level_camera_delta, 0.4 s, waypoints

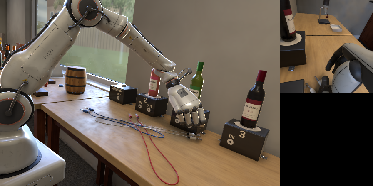R 282 275 741, 41 90 15, 30 3 -95, 7, tips 24 46 155, 25 87 157, 9 62 106, -14 57 94, -31 56 85. Base. Camera 348, 3 21 98, 99 -13 0

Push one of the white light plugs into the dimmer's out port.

R500536500500500500501t500500500i500500500m500500500r499500500l500500500 B500500500
